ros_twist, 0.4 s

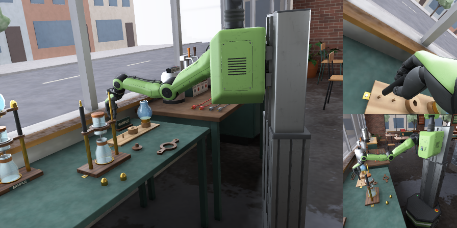R 699 -430 164, 0 0 -100, 80 -59 0, 12, tips 15 32 124, 23 61 125, 6 58 125, -10 42 59. Base. Camera 72 1012 595, 19 -94 -28, -98 -18 -7

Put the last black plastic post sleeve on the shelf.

twist: {linear: {x: -0.001, y: 0.000, z: 0.086}, angular: {x: 0.00, y: 0.00, z: 0.00}}
gripper: {position: 0.000}
thumb: {thumb_x: 0.000, thumb_y: 0.000, thumb_z: 0.000}
index: {index_x: 0.000, index_y: 0.000, index_z: 0.000}
middle: {middle_x: 0.000, middle_y: 0.000, middle_z: 0.000}
ring: {ring_x: 0.000, ring_y: 0.000, ring_z: 0.000}
cmd_vel: {linear: {x: 0.000, y: 0.000}, angular: {z: 0.000}}
